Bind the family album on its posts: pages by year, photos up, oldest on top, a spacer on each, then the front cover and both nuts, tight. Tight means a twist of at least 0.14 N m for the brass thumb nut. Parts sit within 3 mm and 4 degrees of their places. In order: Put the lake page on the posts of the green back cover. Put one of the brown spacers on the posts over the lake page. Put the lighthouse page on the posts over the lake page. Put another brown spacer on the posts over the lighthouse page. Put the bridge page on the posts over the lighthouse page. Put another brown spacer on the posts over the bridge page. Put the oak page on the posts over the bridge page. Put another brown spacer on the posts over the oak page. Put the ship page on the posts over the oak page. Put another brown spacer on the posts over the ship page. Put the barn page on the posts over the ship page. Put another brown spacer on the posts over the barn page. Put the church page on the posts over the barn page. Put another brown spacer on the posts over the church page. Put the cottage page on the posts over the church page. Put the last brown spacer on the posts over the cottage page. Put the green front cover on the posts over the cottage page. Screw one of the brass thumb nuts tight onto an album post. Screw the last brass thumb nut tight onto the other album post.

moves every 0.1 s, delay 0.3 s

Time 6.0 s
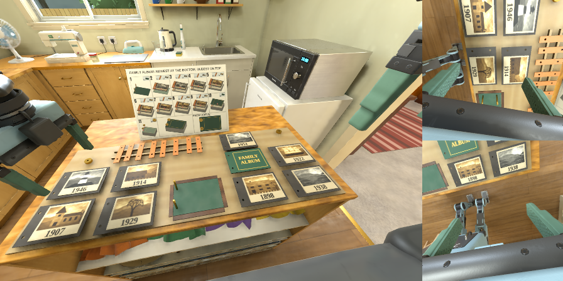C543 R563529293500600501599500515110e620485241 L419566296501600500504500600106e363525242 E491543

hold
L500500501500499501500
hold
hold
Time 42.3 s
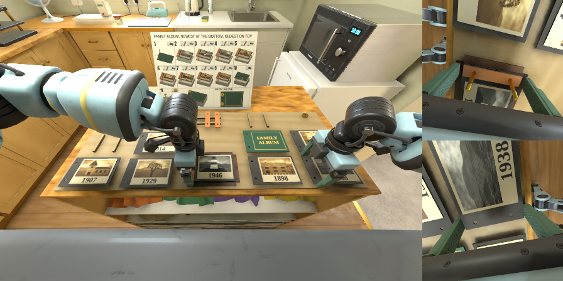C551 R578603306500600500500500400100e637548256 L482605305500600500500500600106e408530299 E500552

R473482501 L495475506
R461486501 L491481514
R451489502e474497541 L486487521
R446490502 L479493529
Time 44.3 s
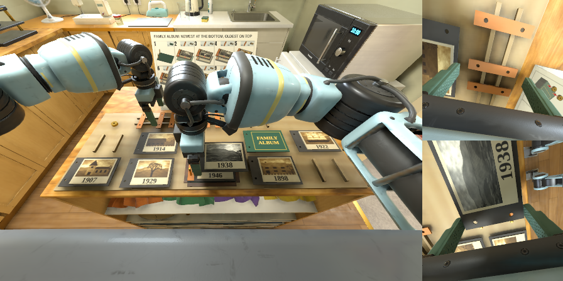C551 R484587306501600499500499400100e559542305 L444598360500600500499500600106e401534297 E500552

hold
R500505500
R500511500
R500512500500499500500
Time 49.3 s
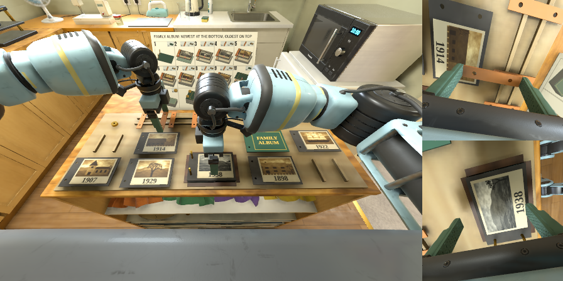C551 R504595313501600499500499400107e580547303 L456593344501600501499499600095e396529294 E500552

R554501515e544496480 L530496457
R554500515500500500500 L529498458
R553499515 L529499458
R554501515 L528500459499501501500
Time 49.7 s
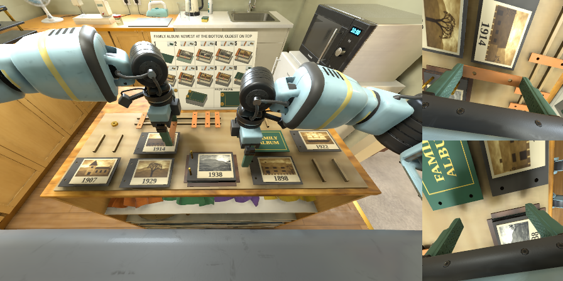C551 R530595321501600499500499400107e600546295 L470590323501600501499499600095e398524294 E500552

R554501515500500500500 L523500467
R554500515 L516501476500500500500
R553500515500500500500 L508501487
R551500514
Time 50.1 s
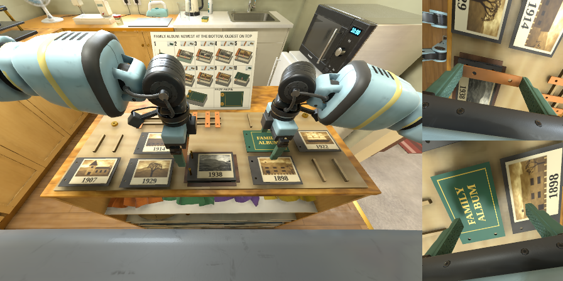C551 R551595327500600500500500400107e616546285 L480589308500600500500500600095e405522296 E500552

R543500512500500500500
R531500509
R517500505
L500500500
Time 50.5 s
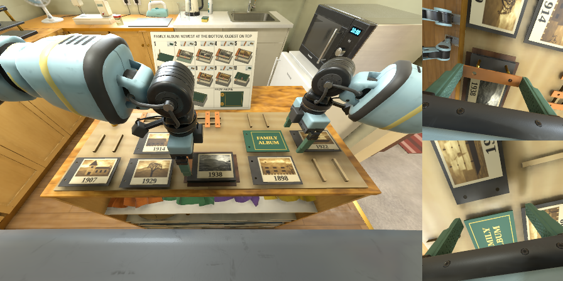C551 R572595333500600500500500400107e625546276 L482590305500600500500500600095e406522297 E500552

hold
hold
hold
L500505501
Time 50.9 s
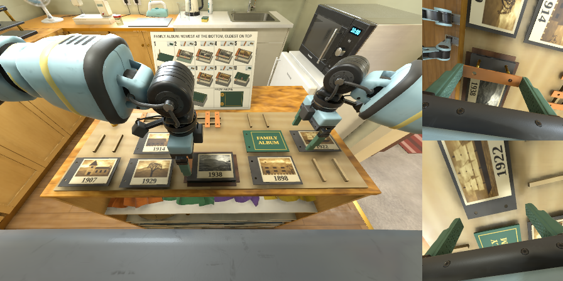C551 R577595334500600500500500400107e626546274 L482590305500600500500500600095e406522297 E500552

L500511501
L500512500
L500509500
hold
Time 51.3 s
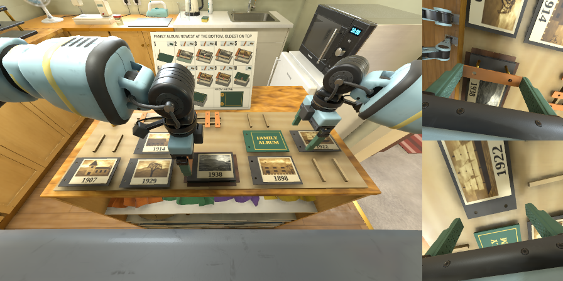C551 R577595334500600500500500400107e626546274 L482592305500600500500500600095e406523297 E500552

hold
hold
L500510500
L500520500e501506502
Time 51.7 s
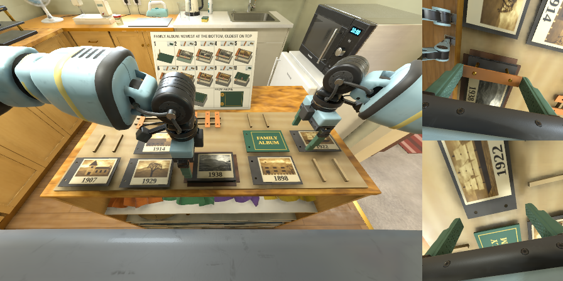C551 R576595334500600500500500400107e626546274 L482594305500600500500500600095e406525298 E500552

L500522500
L500518500
L500512500
L500505500500500500514
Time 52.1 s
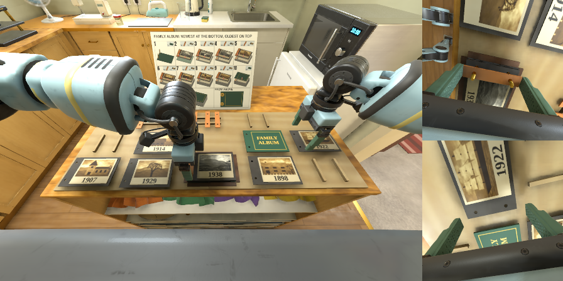C551 R576595334500600500500500400107e626546274 L482600305500600500500500600095e407527298 E500552

L500501500500500500511
hold
hold
hold
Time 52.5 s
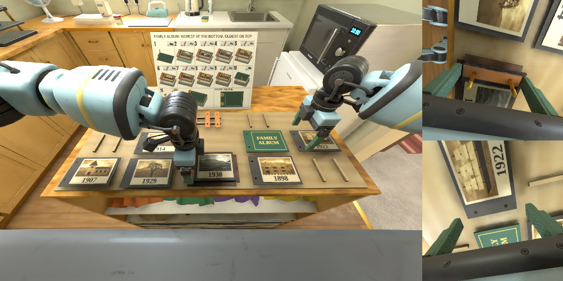C551 R576595334500600500500500400107e626546274 L482604305500600500500500600106e408529299 E500552

hold
L498490500
L494482499
R500500500 L483482498
L471488497
L458495496
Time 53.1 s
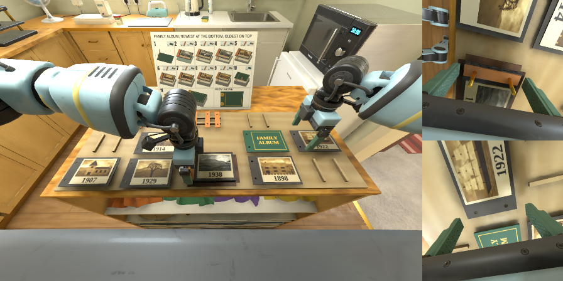C551 R576595334500600500500500400107e626546274 L481600305500600500500500600106e406527298 E500552

L450499496e455500474
Re500496500 L446501495e452502468
L446502494e453505464
L445502495e455507460
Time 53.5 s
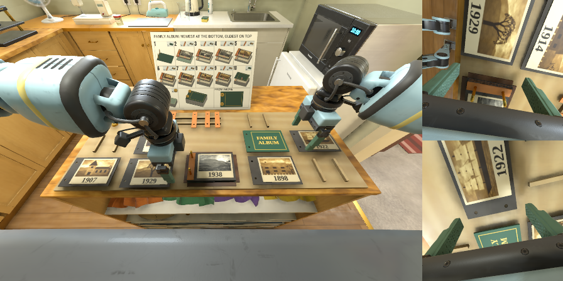C551 R577595334500600500500500400107e626546274 L464596304500600500500500600106e390526289 E500552

L447503495e459509458
L456501496
L468501497
L484501499
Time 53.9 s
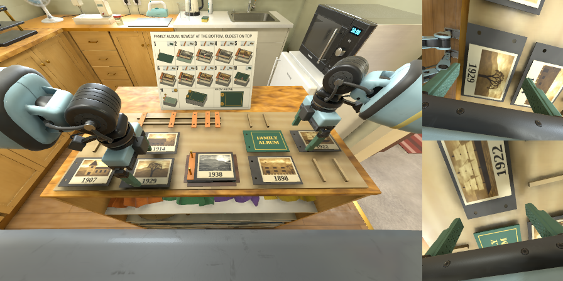C551 R577595334500600500500500400107e626545274 L441597301501600500500500600106e370529272 E500552

L495500500
hold
hold
L501509500500499500500
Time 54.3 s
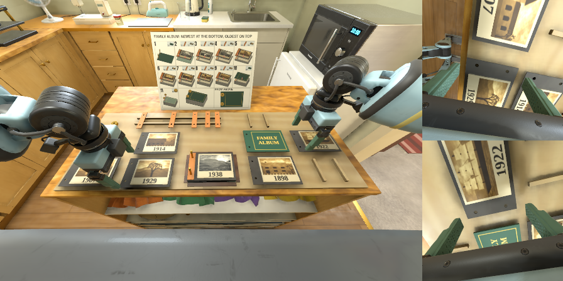C551 R576595334500600500500500400107e626545274 L432598300500600500500500600106e365531265 E500552

L501518500
L501519499
L501513500
L500507500
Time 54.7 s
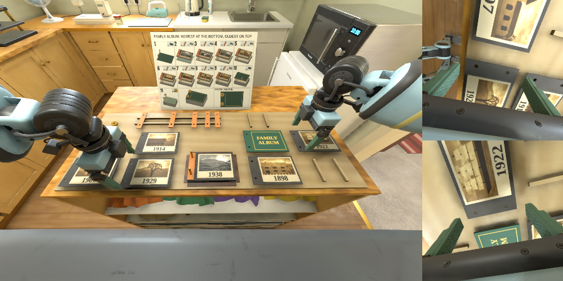C551 R576595334500600500500500400107e626545274 L433601300500600500499500600106e365533265 E500552

L500503500
hold
hold
L500500500500500500488
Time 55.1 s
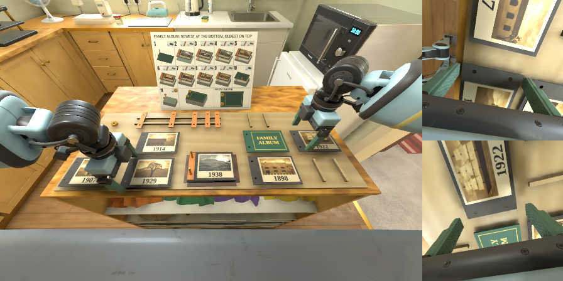C551 R576595334500600500500500400107e626545274 L433605300500600500499500600106e365534266 E500552

hold
hold
hold
hold
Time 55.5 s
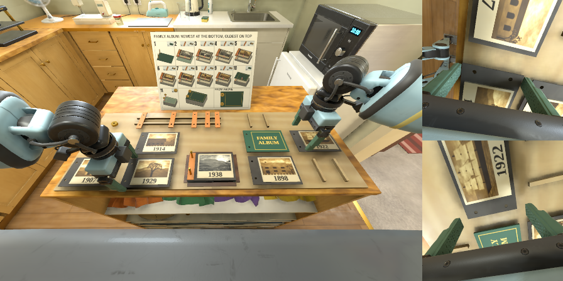C551 R576595334500600500500500400107e626545274 L433605300500600500499500600099e365534266 E500552

L500500500500500500494
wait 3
L500487500
L502474500e500487498
L506470500
L512473500
L519479502
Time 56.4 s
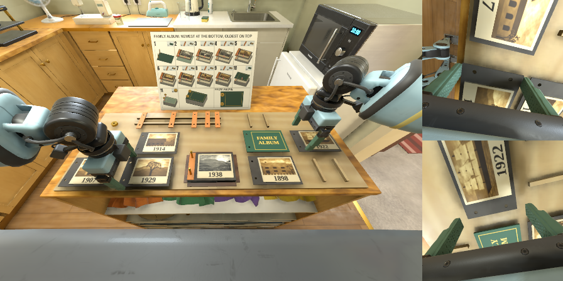C551 R577595334500600500500500400107e626545275 L433599301500600500499500600099e365532266 E500552

L526485503
L536492504e525487528
L545496504e534487534
L552498505500501500500e543490538
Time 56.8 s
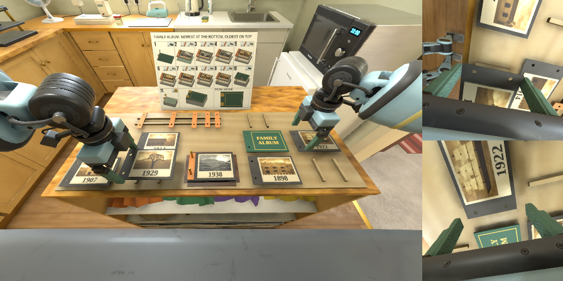C551 R576595334500600500500500400107e626545275 L441591301500600500499500600099e370527271 E500552

L556499505e547493537
L556500505e550494533
L554501505e549496528
L545500504e541497520
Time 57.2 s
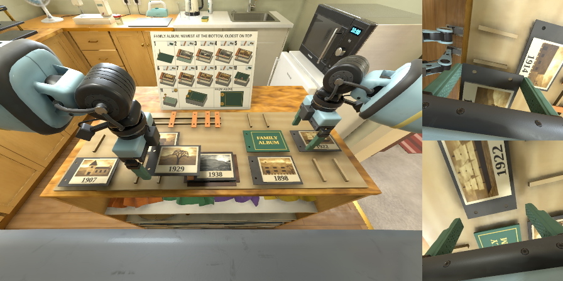C551 R576595334500600500500500400107e626545274 L462589303499600500500500600099e388522287 E500552

L533500503e530499513
L517501501e514500506
hold
hold
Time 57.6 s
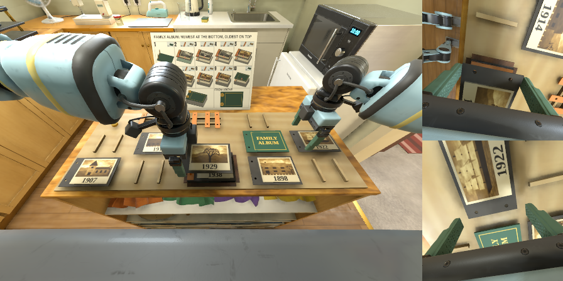C551 R576595334500600500500500400107e626545275 L482590305499600500500500600099e406521297 E500552

hold
L500505501
L500511501
L500512501
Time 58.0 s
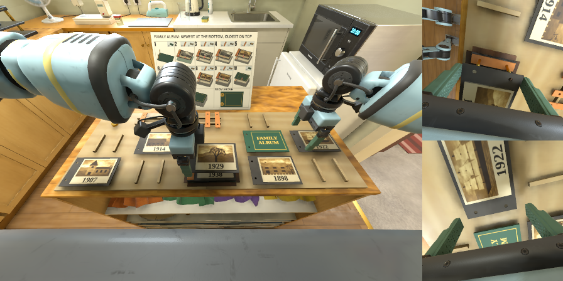C551 R576595334500600500500500400107e626545274 L483590305500600500500500600099e407521297 E500552

L500508500
L500504500
hold
hold
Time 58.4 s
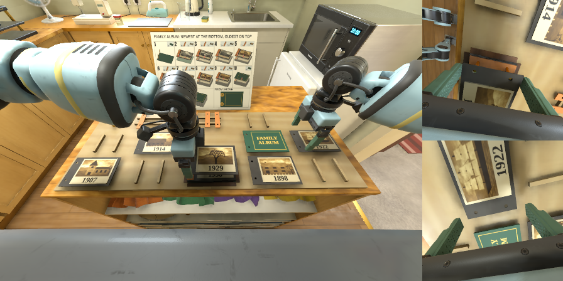C551 R576595334500600500500500400107e626545274 L483594305500600500500500600099e408523298 E500552

hold
L500509500
L500518500
L500521500
L500517501
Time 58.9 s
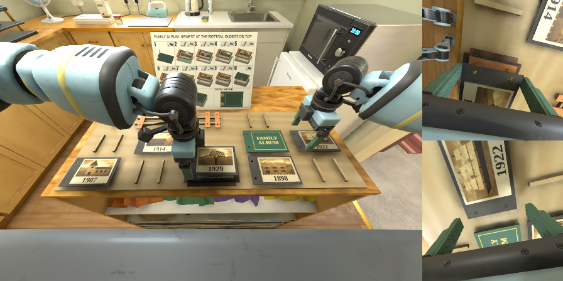C551 R576595334500600500500500400107e626545275 L483596305500600500500500600099e408524298 E500552

L500510500
L500504500500500500514
L500501500500500500507
hold
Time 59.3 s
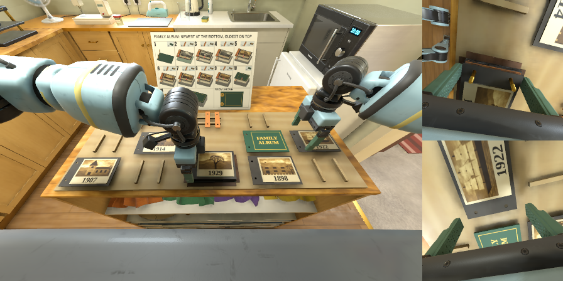C551 R576595334500600500500500400107e626545274 L483603305500600500500500600099e408528299 E500552

hold
hold
hold
hold
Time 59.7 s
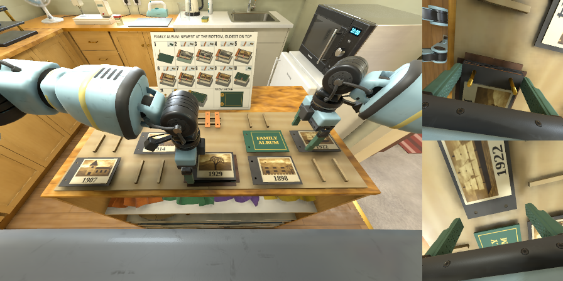C551 R576595334500600500500500400107e626545274 L483603305500600500500500600106e408528299 E500552

hold
L500489500
L500477500
L500473504
L500477510e499486497
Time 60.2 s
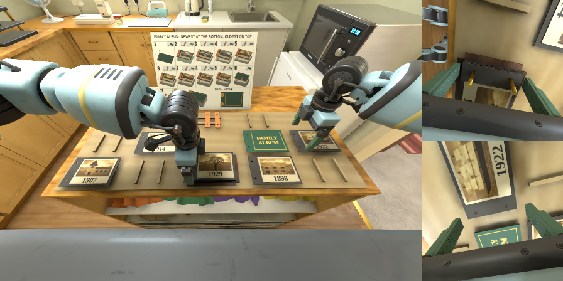C551 R576595334500600500500500400107e626545274 L483602305500600500500500600106e408528299 E500552

L499483519
L499489527
L498495536
L498499543
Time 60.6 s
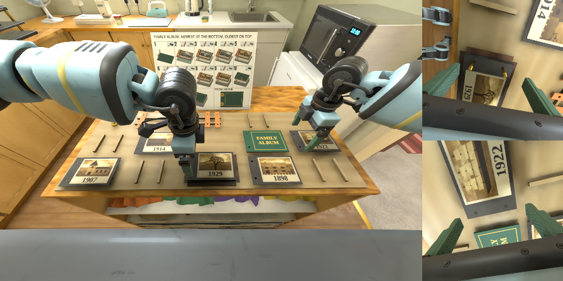C551 R576595334500600500500500400107e626545275 L483592310500600500500500600106e408522298 E500552

L498502547
L498505549
L498507549e519508507
L498509549
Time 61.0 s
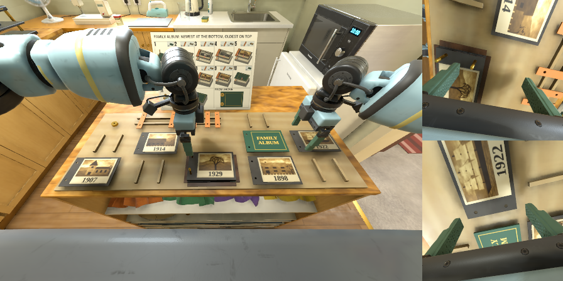C551 R576595334500600500500500400107e626545274 L482591328500600499500501600106e411525299 E500552

L498511548501499500500
L498513546
L499510538
L499507526
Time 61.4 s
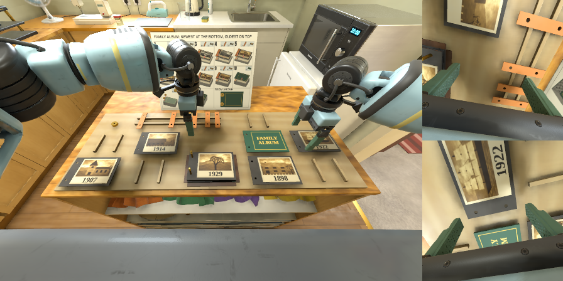C551 R576595334500600500500500400107e626545275 L481595349500600499499501600106e420530302 E500552

L500504514
hold
hold
hold
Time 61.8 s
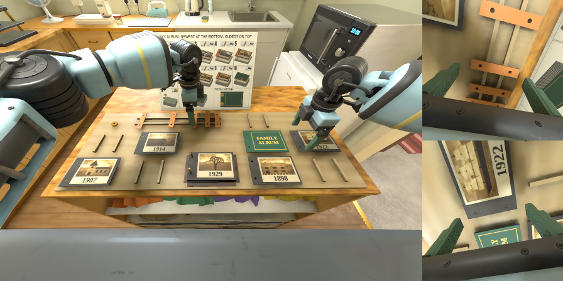C551 R576595334500600500500500400107e626545274 L480598361500600499499501600106e429534304 E500552

L500510500
L500519501
L500520501
L500513501
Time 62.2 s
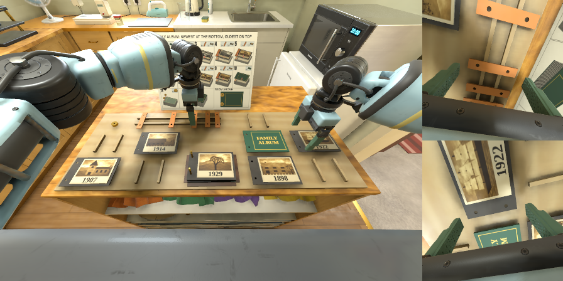C551 R576595334500600500500500400107e626545275 L480599361500600500499500600106e429535304 E500552

L500507500
L500503499
hold
hold
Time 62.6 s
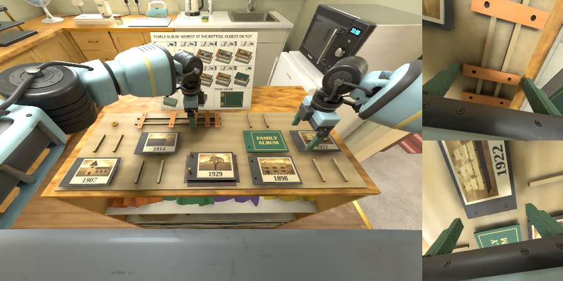C551 R576595334500600500500500400107e626545274 L480606361500600500499500600106e429538304 E500552

L500500500500501499484
hold
L500500500500500500500
hold
hold
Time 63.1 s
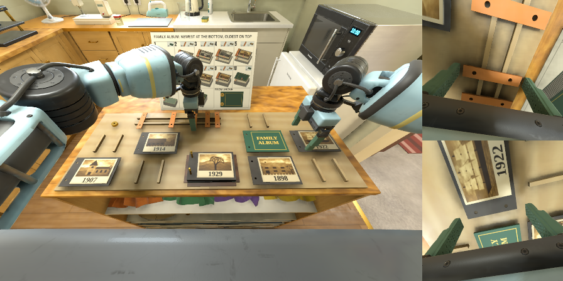C551 R576595334500600500500500400107e626545275 L480606361500600500500500600095e429539304 E500552

L500500500500500500494
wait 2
L500491499
L500482496
L500478487
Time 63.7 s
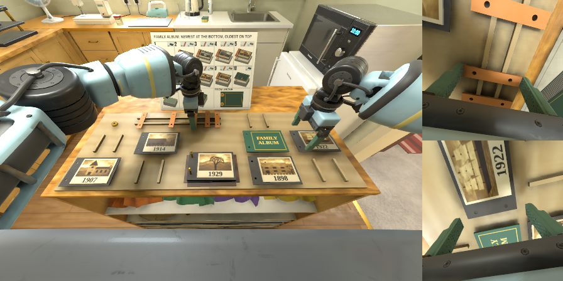C551 R576595334500600500500500400107e626545274 L480606361500600500500500600095e429539304 E500552

L500480476
L501482465
L501483456e474481493
L501486451e476480492
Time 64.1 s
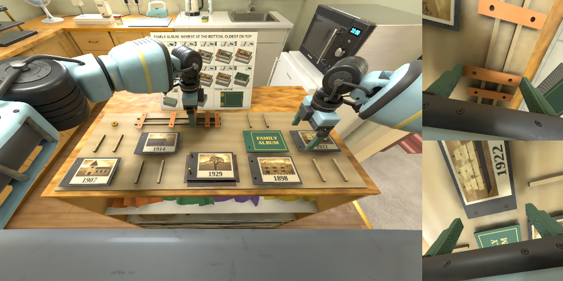C551 R576595334500600500500500400107e626545274 L480598355500600501500499600095e424533303 E500552

L502488449
L502492449
L502494449
L501498448
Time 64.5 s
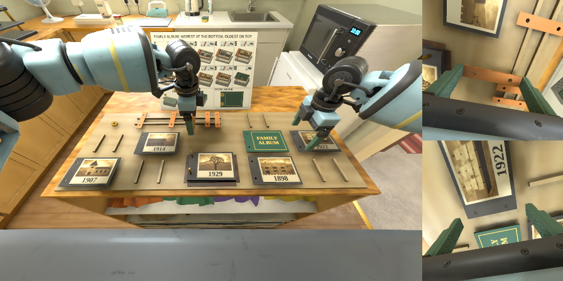C551 R576595334500600500500500400107e626545274 L481592338500600501500499600095e413525300 E500552

L501500450
L502500459499501500500
L502500471e500494498
L501501485
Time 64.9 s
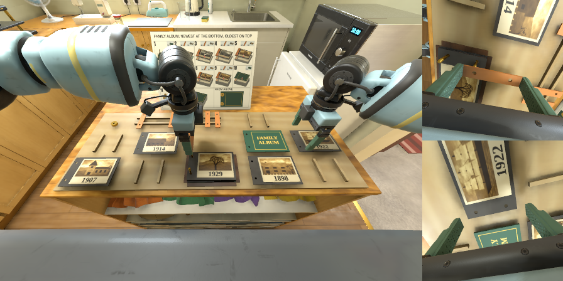C551 R576595334500600500500500400107e626545274 L482589316500600501500499600095e407522297 E500552

L500501495
hold
hold
L500505500
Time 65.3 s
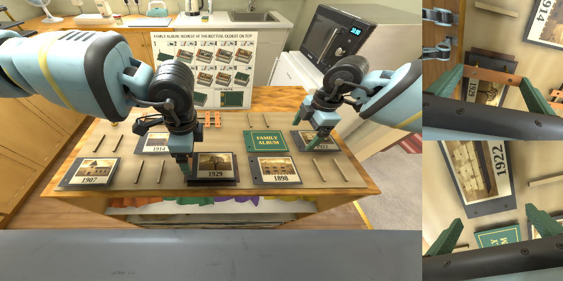C551 R576595334500600500500500400107e626545274 L482589305500600500501500600095e406520297 E500552

L501510500
L501511500
L500509501
hold
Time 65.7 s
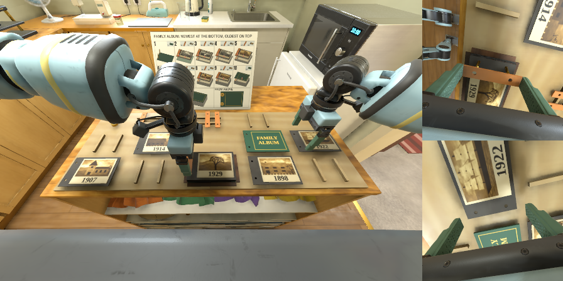C551 R576595334500600500500500400107e626545274 L482592305500600500501500600095e407521297 E500552

L500501500
L500500500
hold
R500502500 L500502500
